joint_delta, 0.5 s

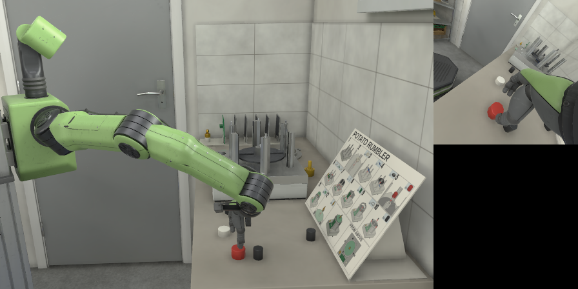R joints -50 109 53 78 60, 402 -551 823, 5 12 -99, 45 89 13, 51, tips 15 14 124, 24 80 125, 7 80 126, -10 41 66. Torso joints 532. Base. Camera -142 -1291 1360, 52 80 -30, 83 -55 -2

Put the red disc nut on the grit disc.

R500490509478507501t500500500i500500500m500501500r500500500 B500500500
